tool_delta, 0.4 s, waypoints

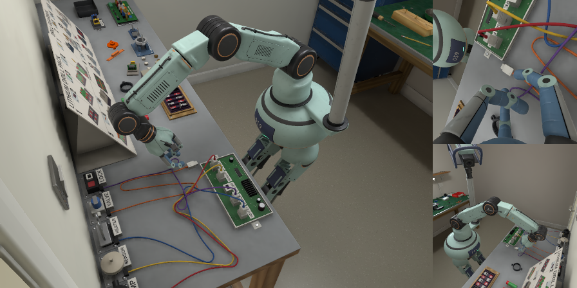R -86 835 732, 60 79 16, -73 62 -31, 38, tips 0 29 103, 23 13 146, -23 13 146. Base. Camera 901, 2 73 69, 100 -3 0

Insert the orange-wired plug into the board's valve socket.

R499508511510494503501t500500500i500500500m500500500 B500500500
